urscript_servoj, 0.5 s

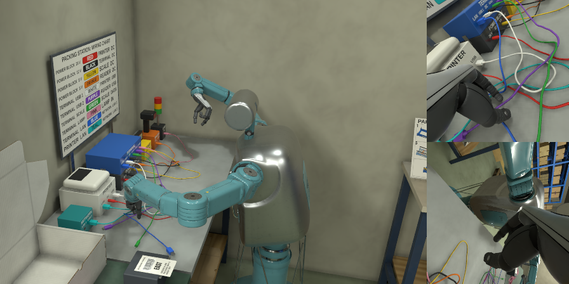R joints 124 70 -80 89 151 -115 -126, 427 -325 215, 20 54 -82, -94 35 0, 15, tips 15 26 124, 15 68 125, 6 44 74. L joints 125 69 -111 107 111 -48 -10, 538 262 31, -12 -13 -98, -73 68 0, 9, tips 15 -30 124, 15 -64 126, 7 -44 75. Torso joints 142. Base. Camera -2 1637 974, 16 -90 -40, -98 -19 4
servoj([2.1671, 1.2304, -1.4013, 1.5537, 2.6285, -2.0062, -2.2004]) # right
rq_move(216) # right
set_thumb([0.015, 0.026, 0.124]) # right
set_index([0.015, 0.068, 0.125]) # right
set_middle([0.006, 0.044, 0.074]) # right
servoj([2.1817, 1.1988, -1.9453, 1.8654, 1.9324, -0.8430, -0.1730]) # left
rq_move(231) # left
set_thumb([0.015, -0.030, 0.124]) # left
set_index([0.015, -0.064, 0.126]) # left
set_middle([0.007, -0.044, 0.075]) # left
set_torso([0.142])
set_base([0.000, 0.000, 0.0000])

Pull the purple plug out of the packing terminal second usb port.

rq_move(215) # right
set_index([0.015, 0.067, 0.125]) # right
rq_move(255) # left
set_thumb([0.015, -0.039, 0.124]) # left
set_index([0.017, -0.052, 0.126]) # left
set_middle([0.006, -0.044, 0.075]) # left
